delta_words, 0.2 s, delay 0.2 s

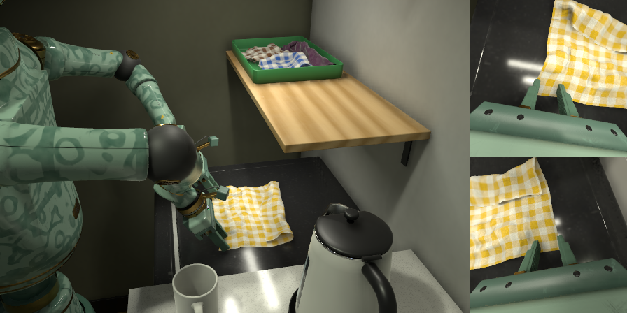R -39 663 764, 50 86 6, 11 0 -99, 35. L -69 663 989, 51 86 6, 12 0 -99, 34. Base. Camera 679, -1 48 87, 100 1 0

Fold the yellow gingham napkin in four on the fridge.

R left 1 down 2 away 7 tipaway 0 close 20 L right 1 down 2 near 7 tipaway 0 close 22 B500500500
